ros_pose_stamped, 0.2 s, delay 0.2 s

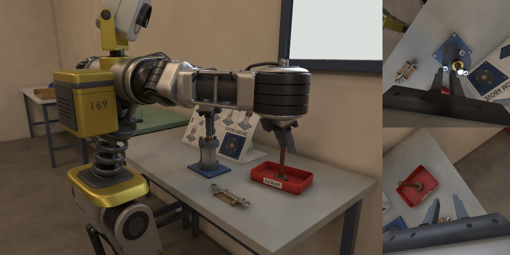R 360 -377 199, 37 -18 -91, -45 -89 -1, 32. L 380 -44 171, 3 1 -100, 90 44 3, 16. Base. Camera -364 -765 473, 64 72 -26, 74 -67 -2
right_pose: {position: {x: 0.3602, y: -0.3769, z: 0.1985}, orientation: {x: 0.951, y: -0.228, z: 0.203, w: 0.045}}
right_gripper: {position: 0.0325}
left_pose: {position: {x: 0.3799, y: -0.0442, z: 0.1715}, orientation: {x: 0.529, y: 0.849, z: 0.011, w: 0.009}}
left_gripper: {position: 0.0162}
base: {forward: 0.0000, left: 0.0000, turn_left: 0.000}

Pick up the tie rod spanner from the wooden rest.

right_pose: {position: {x: 0.3377, y: -0.3459, z: 0.1766}, orientation: {x: 0.924, y: -0.346, z: 0.164, w: 0.018}}
right_gripper: {position: 0.0255}
left_pose: {position: {x: 0.3833, y: -0.0022, z: 0.1963}, orientation: {x: 0.220, y: 0.975, z: 0.025, w: 0.037}}
